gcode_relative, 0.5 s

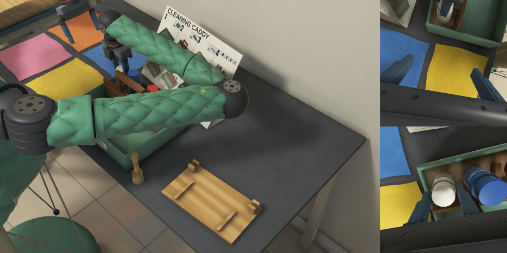R 566 -133 936, 7 -2 -100, -25 -97 0, 48. L 584 38 1025, -9 -39 -92, -98 22 0, 110. Base. Camera -372 -985 1929, 59 35 -72, 51 -86 0

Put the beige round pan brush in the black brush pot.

T1 G91 G1 X0.4 Y-0.1 Z49.7
